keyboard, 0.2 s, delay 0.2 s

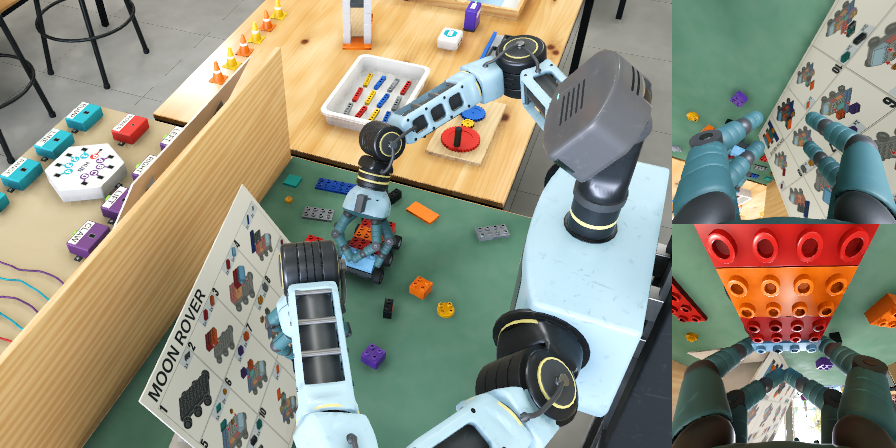R 9 1010 926, -23 82 -53, 91 -1 -41, 57, tips 18 -34 130, 19 39 131, -19 5 125, -19 -5 125. L -66 879 647, -7 97 25, -97 0 -25, 43, tips 19 30 131, 19 -29 131, -19 -30 131, -19 30 131. Base. Camera 1973, -2 71 71, 100 3 0

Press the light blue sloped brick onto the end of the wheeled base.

R> f2 l1 x15
